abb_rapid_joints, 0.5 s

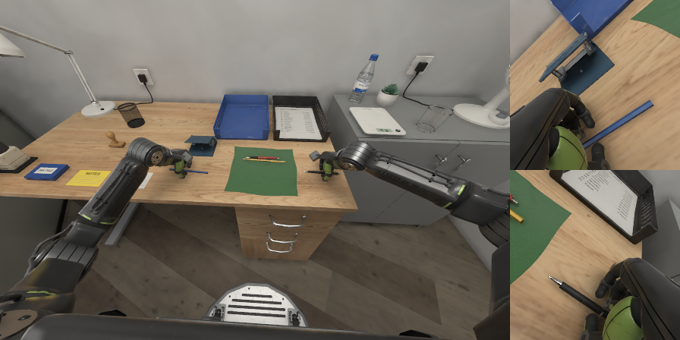R joints 70 52 -82 101 45 -63 60, 551 -236 725, 0 1 -100, 100 -3 0, 12, tips 17 28 106, 17 66 107, 7 43 74, -10 40 66, -21 39 60. L joints 30 41 -21 102 37 -78 20, 536 296 725, 0 0 -100, -100 7 0, 11, tips 18 -28 106, 18 -66 107, 7 -43 74, -10 -40 66, -21 -39 59. Torso joints 264. Base. Camera 99 4 1231, 67 3 -74, 5 -100 0
T_ROB_R: MoveAbsJ [70.0,51.9,-81.9,101.1,45.1,-62.8,60.1], vmax, fine, tool0;
T_ROB_R: g_MoveTo 12.0;
T_ROB_R: Set_thumb [17.5,27.6,106.4];
T_ROB_R: Set_index [17.4,66.0,107.2];
T_ROB_R: Set_middle [6.5,43.3,74.3];
T_ROB_R: Set_ring [-9.6,40.1,66.0];
T_ROB_R: Set_little [-21.0,39.1,59.9];
T_ROB_L: MoveAbsJ [29.8,41.2,-21.1,101.7,37.3,-77.9,20.4], vmax, fine, tool0;
T_ROB_L: g_MoveTo 11.3;
T_ROB_L: Set_thumb [17.6,-28.2,106.4];
T_ROB_L: Set_index [17.6,-65.6,107.2];
T_ROB_L: Set_middle [6.6,-43.4,74.1];
T_ROB_L: Set_ring [-9.5,-40.0,65.9];
T_ROB_L: Set_little [-21.0,-39.3,59.5];
Set_torso [263.5];
Set_base [0.0,0.0,0.0];

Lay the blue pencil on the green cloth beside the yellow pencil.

T_ROB_R: MoveAbsJ [69.9,51.8,-82.0,101.0,45.3,-62.8,60.0], vmax, fine, tool0;
T_ROB_R: g_MoveTo 3.5;
T_ROB_R: Set_thumb [17.4,32.6,106.4];
T_ROB_R: Set_index [18.3,57.7,107.5];
T_ROB_R: Set_middle [6.5,43.4,73.7];
T_ROB_R: Set_ring [-9.7,39.3,65.5];
T_ROB_R: Set_little [-20.8,39.1,60.0];
T_ROB_L: MoveAbsJ [29.8,41.2,-21.2,101.6,37.3,-78.0,20.4], vmax, fine, tool0;
T_ROB_L: g_MoveTo 1.8;
T_ROB_L: Set_thumb [17.5,-33.1,106.4];
T_ROB_L: Set_index [18.9,-56.5,107.5];
T_ROB_L: Set_middle [6.6,-43.4,74.2];
T_ROB_L: Set_ring [-9.6,-40.0,65.4];
T_ROB_L: Set_little [-21.6,-39.4,58.9];
